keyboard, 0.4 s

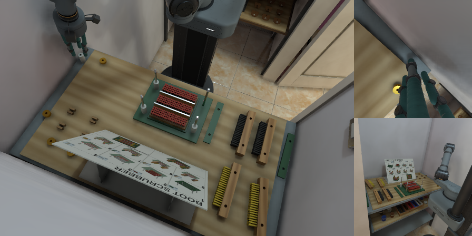R -368 761 642, -17 98 8, -91 -18 37, 38. Base. Camera 838, 5 91 41, 100 -5 0

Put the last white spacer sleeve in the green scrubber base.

> a3 f18 w1
